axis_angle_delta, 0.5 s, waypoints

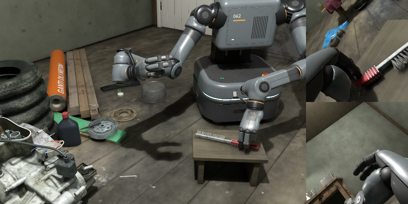R 550 -430 516, 6 99 14, 91 -11 40, 50, tips 17 13 123, 27 80 124, 6 80 124, -13 40 66. L 588 -143 175, 3 4 -100, -86 52 0, 11, tips 17 -34 123, 25 -62 124, 6 -62 124, -14 -43 56. Camera 1438 -526 859, -87 3 -49, 6 100 -4

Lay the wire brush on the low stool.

right position: 0.0 0.0 0.0; thumb: 0.0 0.0 0.0; index: 0.0 0.0 0.0; middle: 0.0 0.0 0.0; ring: 0.0 0.1 -0.1
left position: 0.0 0.0 -0.5; rotation: -0.85 0.51 0.11 0.2; gripper: 0.0; thumb: 0.7 -3.8 -2.0; index: -0.2 1.9 -0.8; middle: 0.0 2.0 -1.0; ring: 0.0 0.0 0.0
